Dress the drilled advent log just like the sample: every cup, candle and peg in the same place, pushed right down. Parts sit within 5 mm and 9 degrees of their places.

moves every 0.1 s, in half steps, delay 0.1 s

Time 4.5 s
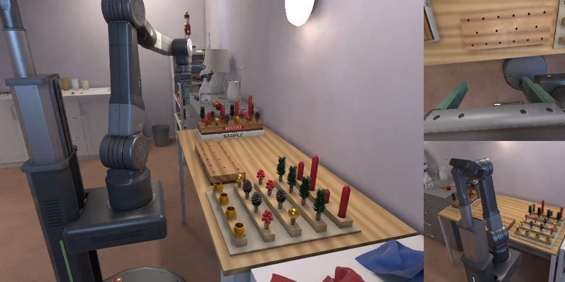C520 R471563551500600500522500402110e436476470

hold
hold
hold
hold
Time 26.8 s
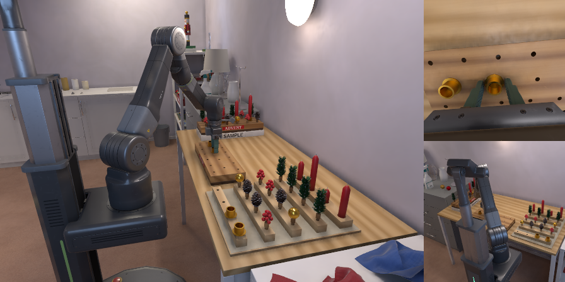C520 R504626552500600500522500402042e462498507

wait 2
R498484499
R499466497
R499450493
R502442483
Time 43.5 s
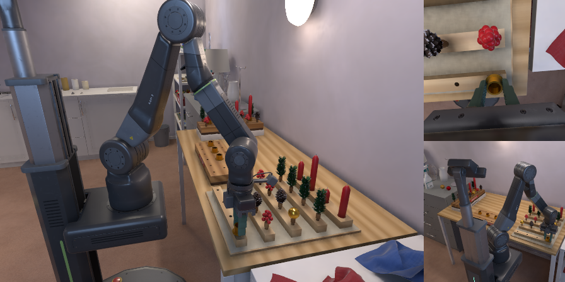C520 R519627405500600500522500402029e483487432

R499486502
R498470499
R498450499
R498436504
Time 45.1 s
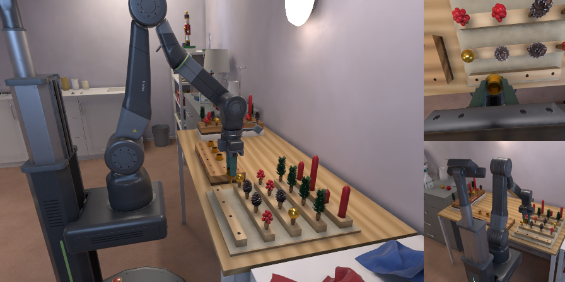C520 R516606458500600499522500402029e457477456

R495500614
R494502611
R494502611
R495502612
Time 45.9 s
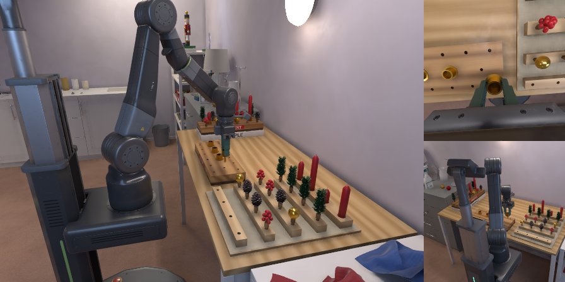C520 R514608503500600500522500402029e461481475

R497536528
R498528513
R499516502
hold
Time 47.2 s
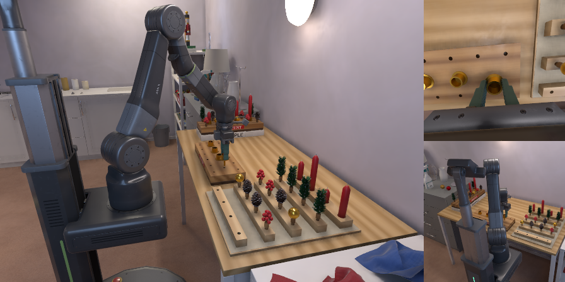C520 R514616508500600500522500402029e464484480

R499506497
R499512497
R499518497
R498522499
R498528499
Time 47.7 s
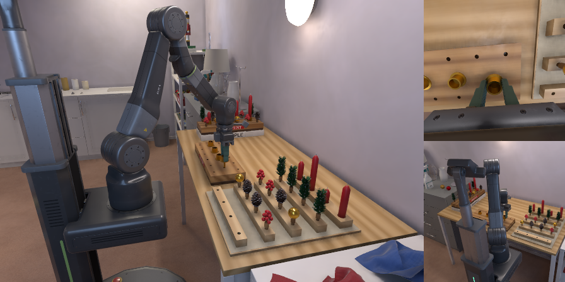C520 R514619508500600500522500402029e466486483

R498532499
R499528497
R499520497
R499510497
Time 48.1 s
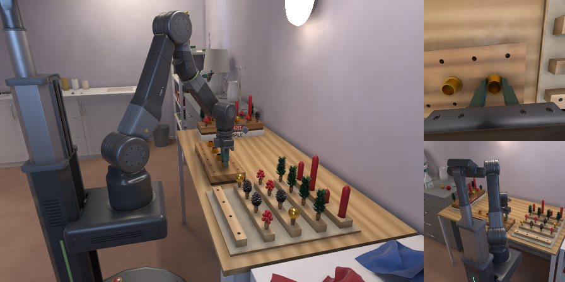C520 R514625508500600500522500402029e470489486

hold
hold
R498500499500500500513
R498498499
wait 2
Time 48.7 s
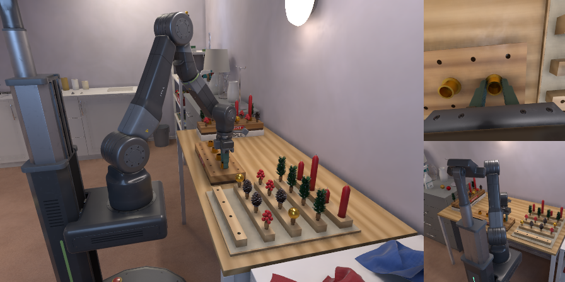C520 R514626508500600500522500402037e470489486

hold
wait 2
R499484497
R499470497
R501454494
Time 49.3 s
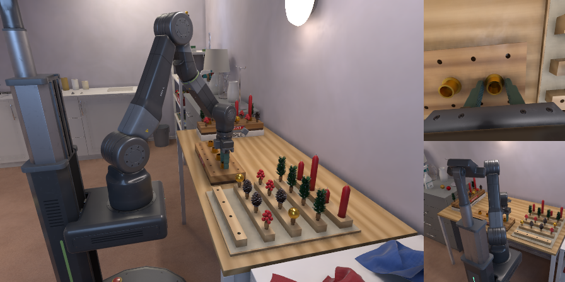C520 R514624508500600500522500402042e468487484

R502446487500500500504
R507444468
R513450446
R520458425
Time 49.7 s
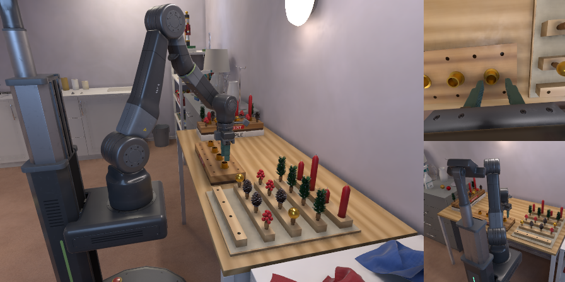C520 R515613504500600500522500402042e463482475

R523464413
R525468410
R525468410
R526468408
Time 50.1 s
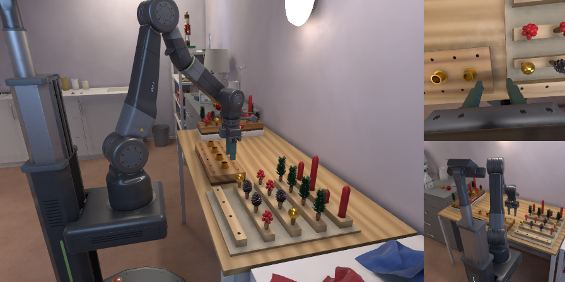C520 R520605486500600501522501402046e460479464

R526468408
R526476408
R526486408
R522504415
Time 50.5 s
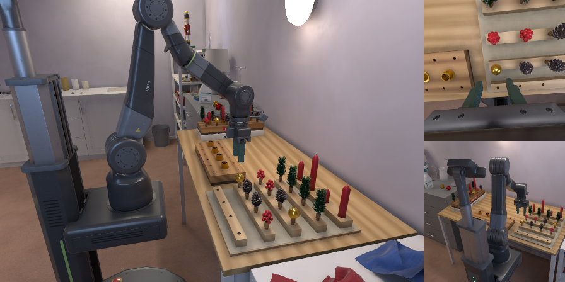C520 R526600466500600501522501402046e460478456

R520520425
R517532444
R511538461
R504534479
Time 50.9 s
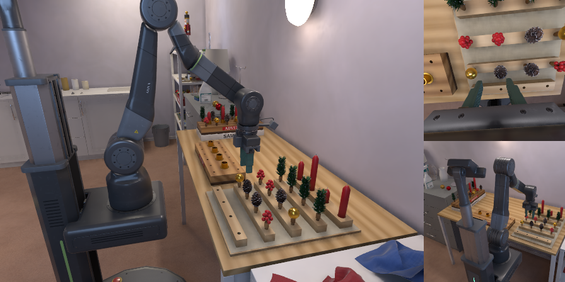C520 R530604452500600501522501402046e467480454

R502524492
R499512497
hold
hold
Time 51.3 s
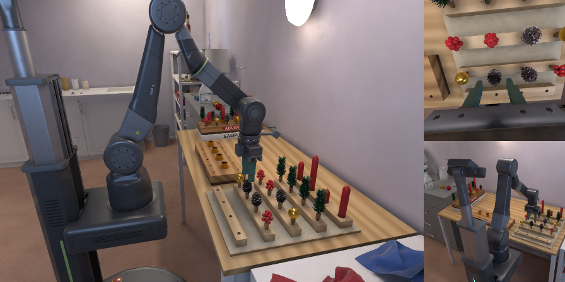C520 R531609450500600500522500402046e470481454

hold
hold
hold
R499500502
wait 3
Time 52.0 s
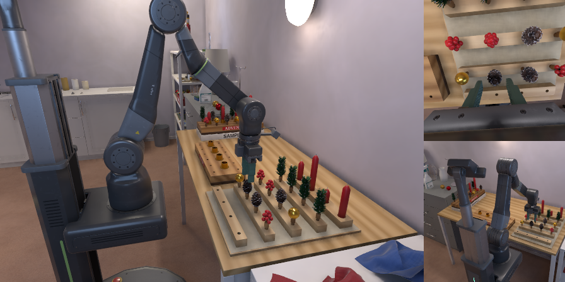C520 R531609450500600500522500402046e470481454

R498510499
R498522499500500500497
R498532499
R497538501
R499540502501500498497
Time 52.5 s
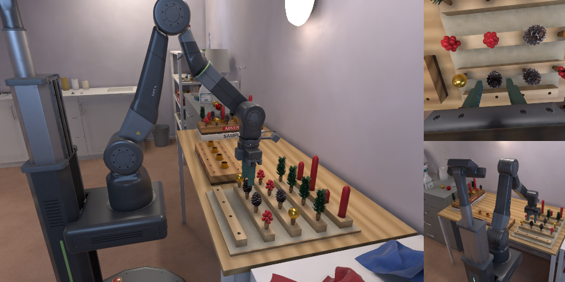C520 R531614450499600500522500402043e475483455

R500536500
R498526499500500500497
R498516499
R498506499500500500497
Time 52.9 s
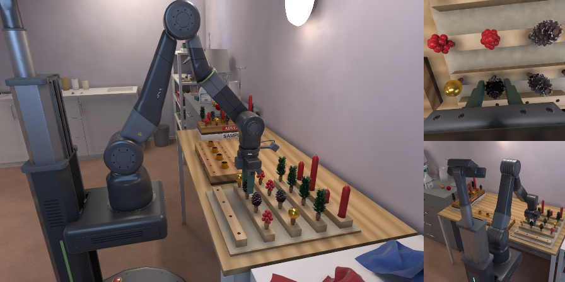C520 R531621450500600500522500402038e480486456

hold
R497500501500500500497
hold
R497498501500500500497
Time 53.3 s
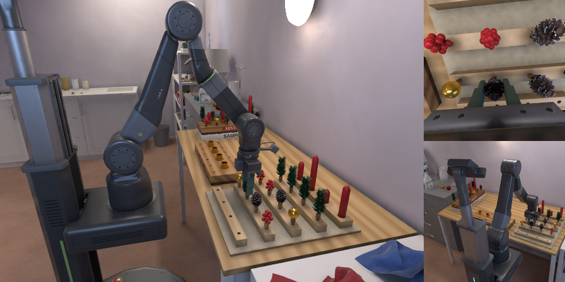C520 R531622450500600500522500402033e481486456

hold
R500496500
R500484500
R498470499
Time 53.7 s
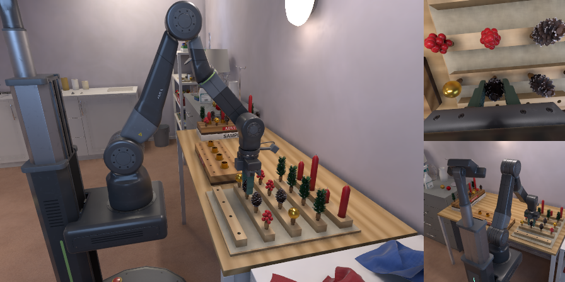C520 R531621450499600500522500402032e480485456

R498452499
R497436501
R496422507
R496418518
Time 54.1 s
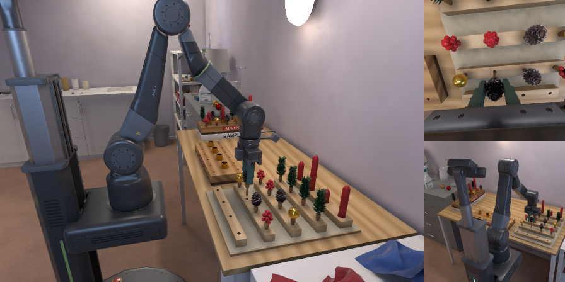C520 R531608450500600500522500402032e469480454

R492430547
R489448580
R486472600
R483490606500500500500
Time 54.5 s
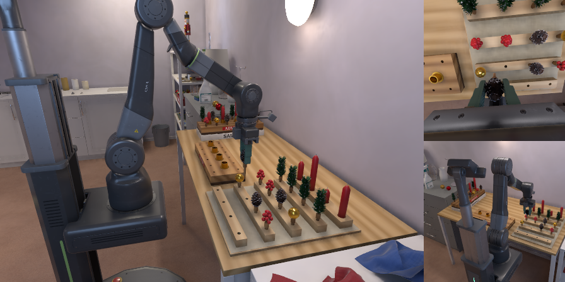C520 R529597465500600500522500402032e459477457

R484500608
R484504608
R484506608
R484508608
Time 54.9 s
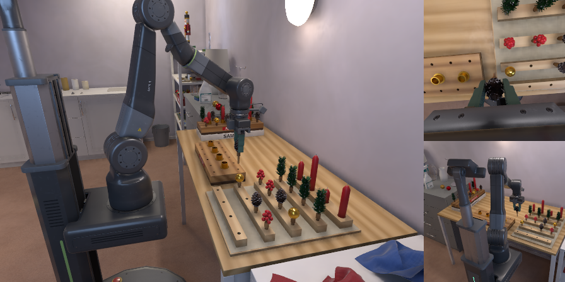C520 R525597488500600499522499402032e459478465

R484506608
R484506608
R484506608
R484508608
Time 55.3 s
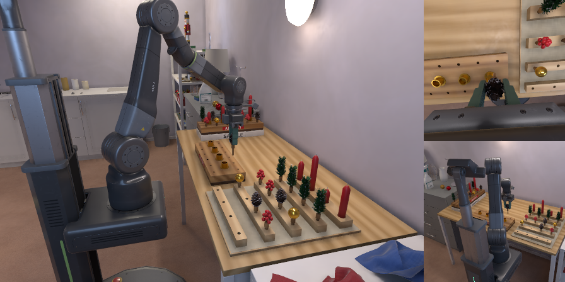C520 R522598512500600499522499402032e460481475

R485506606
R485506606
R483506606
R483506606
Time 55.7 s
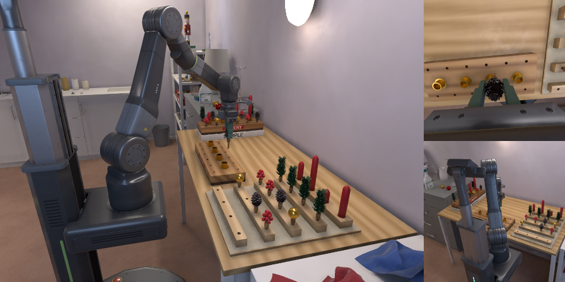C520 R519600535500600499522500402032e462486487

R483504606
R486506605
R486512596
R487520583
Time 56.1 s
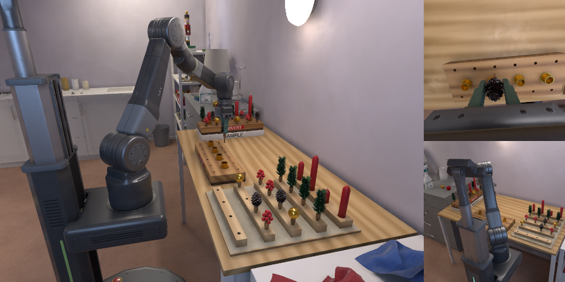C520 R516602558500600499522499402032e463493500

R488530563
R492536543
R495532524
R497526510
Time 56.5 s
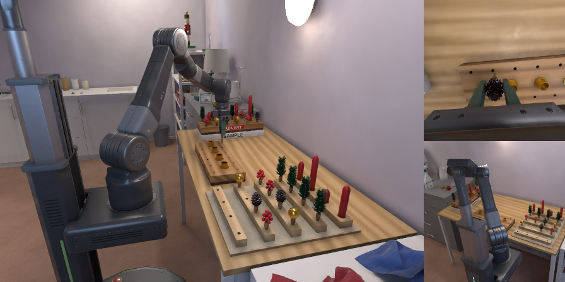C520 R514609568500600500522500402032e464500509

R499514502
hold
hold
hold
hold
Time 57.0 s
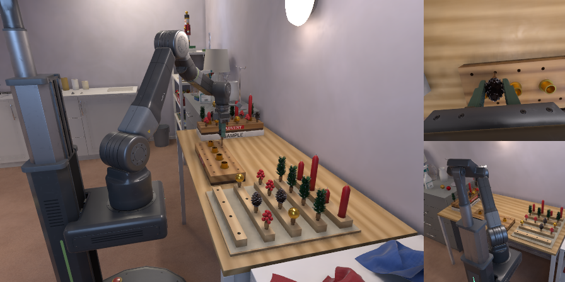C520 R514611569500600500522500402032e464501510

R500496496
hold
hold
hold
R499504497
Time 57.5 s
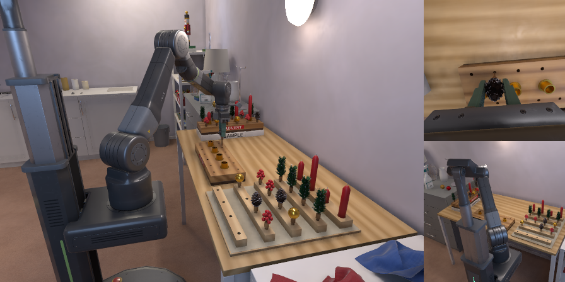C520 R514611568500600500522500402032e464500510

R497512496
R497518496
R499522497
R499528497
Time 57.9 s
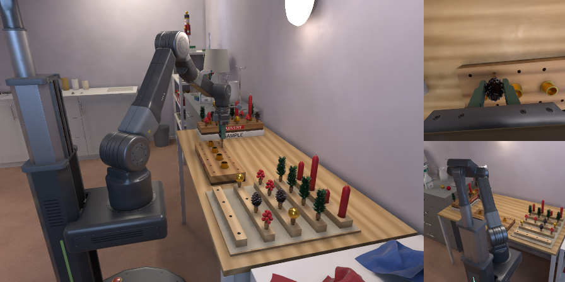C520 R514615568500600500522500402032e465502511

R499534497
R498532499
R498526499
hold
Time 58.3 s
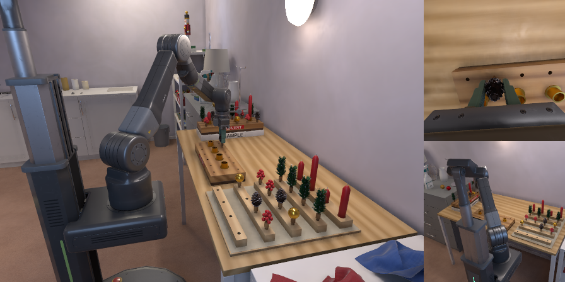C520 R514620568500600500522500402032e466504513

hold
R499502497
hold
R499502497500500500513
R499500497
R499498497
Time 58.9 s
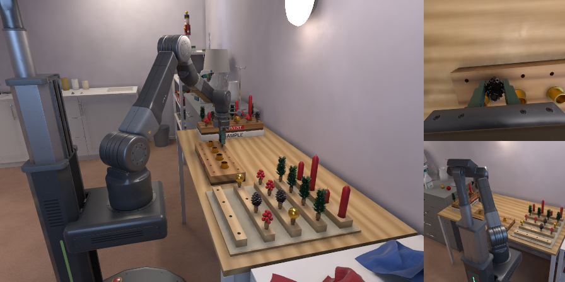C520 R514621568500600500522500402045e466505513

hold
hold
R498498499
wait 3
R499482497
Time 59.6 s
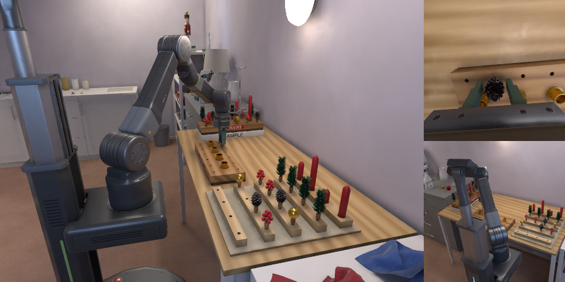C520 R514621568500600500522500402045e466505513

R499466497
R499448497
R500438496
R504428482
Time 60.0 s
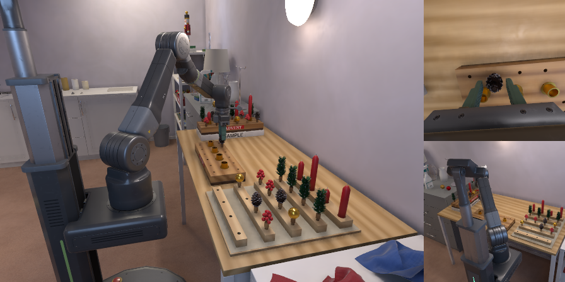C520 R514611568500600500522500402045e464500509

R509426464
R519442436
R529464411
R535484399
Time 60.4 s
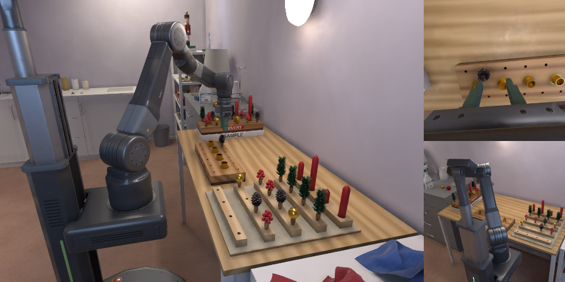C520 R518599556500600500522500402045e463492498

R536496397
R534502396
R534502396
R534500396
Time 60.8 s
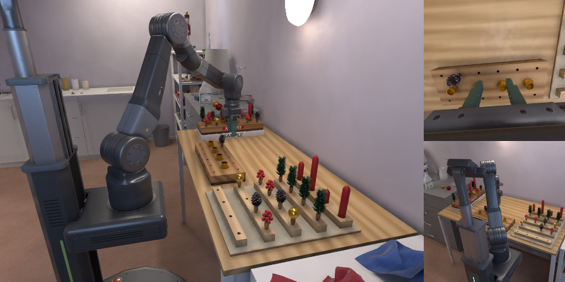C520 R526599534500600500522500402045e466488487

R534500396
R535502394
R535502394
R536502397
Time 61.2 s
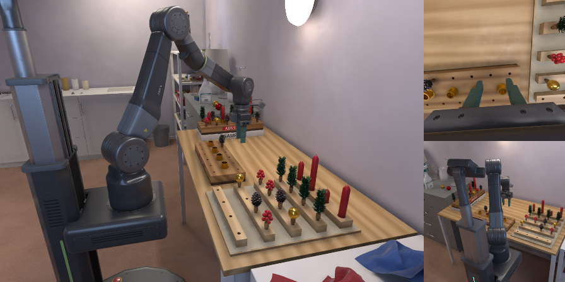C520 R534600512500600500522500402045e468485478

R536502397
R534502396
R533502398
R531510406
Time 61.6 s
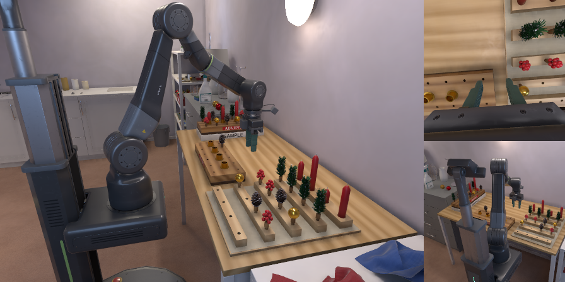C520 R542601490500600501522501402045e472484469

R528520418
R521532437
R513538455
R506534474
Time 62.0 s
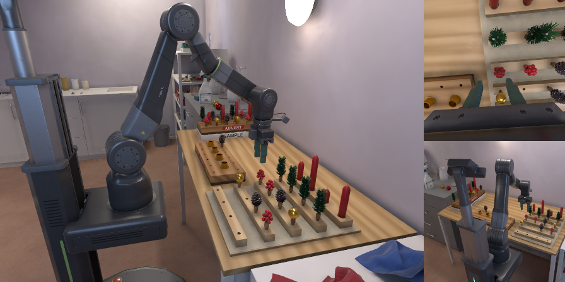C520 R547607476500600500522500402045e479486466

R501526489
R499512497
hold
hold
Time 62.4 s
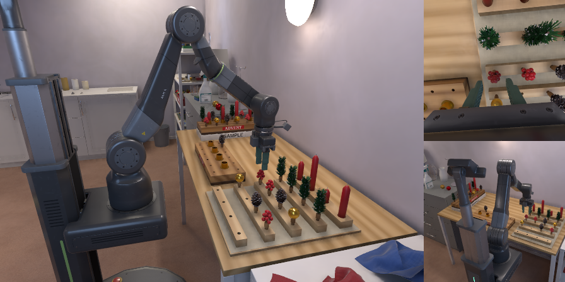C520 R547611475500600500522500402045e481488466

hold
hold
R497500501
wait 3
R500514500500500500497
R500532500
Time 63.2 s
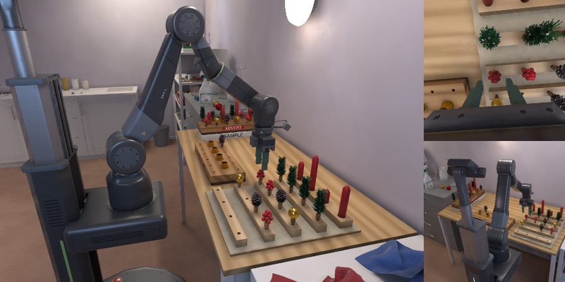C520 R547612475500600500522500402045e482488466

R498544499
R498546499501500498497
R498536499
R498522499500500500497
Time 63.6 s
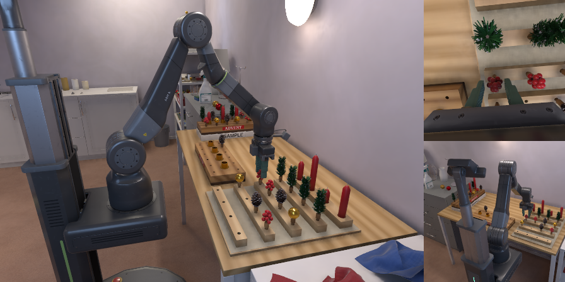C520 R547621475500600500522500402040e487492468

R498510499
R498502499500500500497
hold
R498498499500500500497
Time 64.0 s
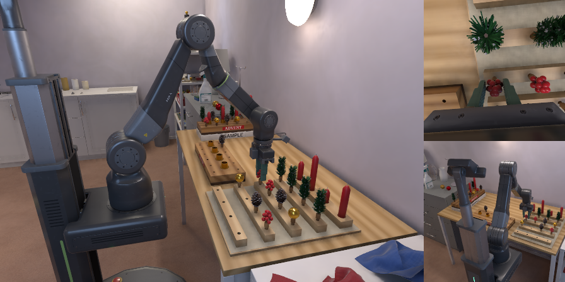C520 R547623475500600500522500402034e488493469

hold
R498500499500500500497
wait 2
R498486499
R498470499
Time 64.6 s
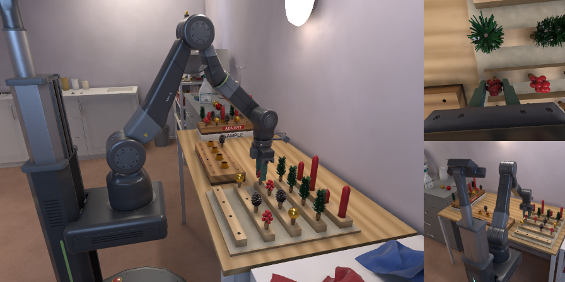C520 R547622475499600500522500402032e488492469

R500450500
R498440504
R492434516
R481434533
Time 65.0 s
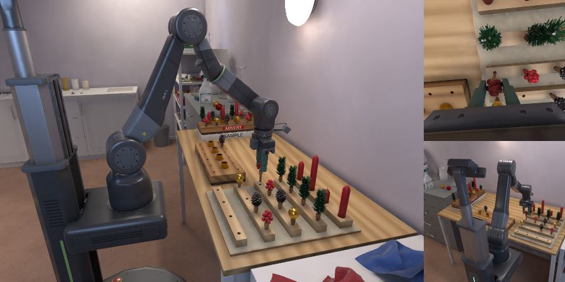C520 R547610476500600500522500402032e480487466

R469448558
R460466580
R455484589
R453492590
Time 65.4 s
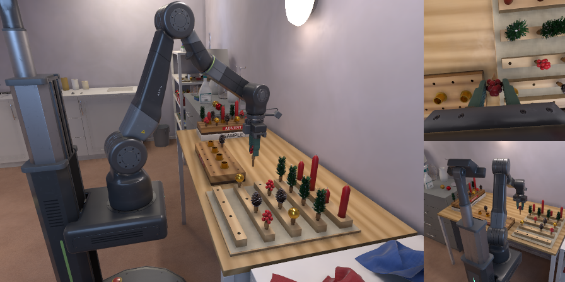C520 R539602492500600500522500402032e471484470

R453496590
R453500590
R458510584
R464520572
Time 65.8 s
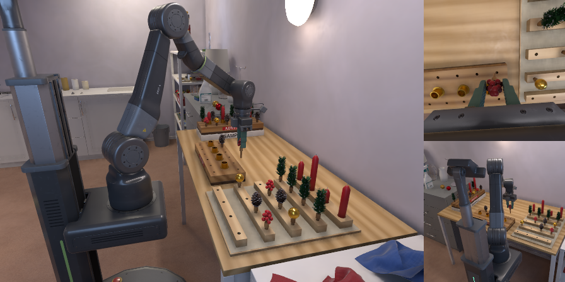C520 R529603511500600499522499402032e467484478

R471532553
R479536537
R487532521
R494524508
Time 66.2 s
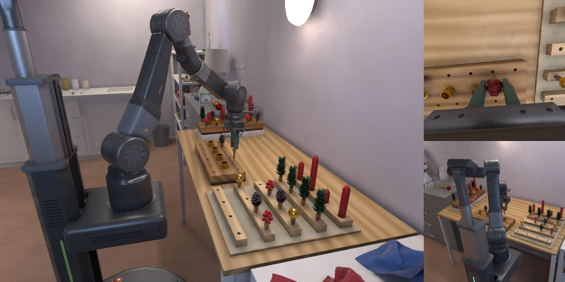C520 R525610520500600500522500402032e468487485

R498514499
hold
hold
hold
hold
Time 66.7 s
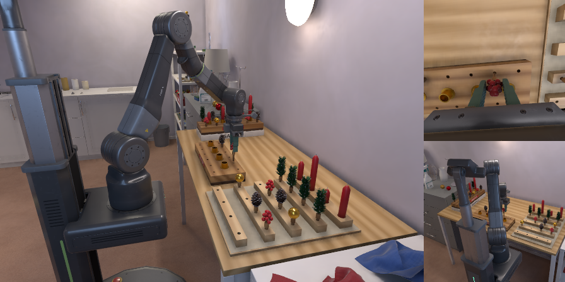C520 R525612520500600500522500402032e469488486

hold
R499498497
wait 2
R499504497
R499510497
R499518497
R498522499
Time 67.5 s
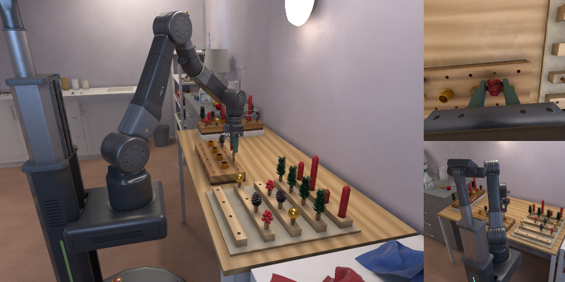C520 R525613520500600500522500402032e470489486

R498528499
R498532499
R499530497
R499524497
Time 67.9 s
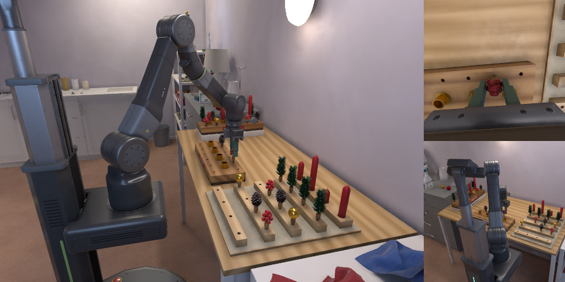C520 R525619520500600500522500402032e472491489

R499514497
hold
R498502499
hold
R498502499500500500514
R498500499
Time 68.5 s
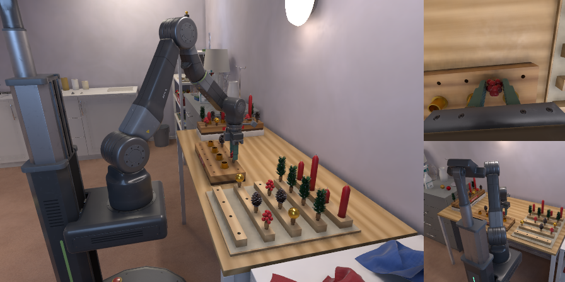C520 R525621520500600500522500402032e473492490

hold
R499498497
hold
hold
R498498499
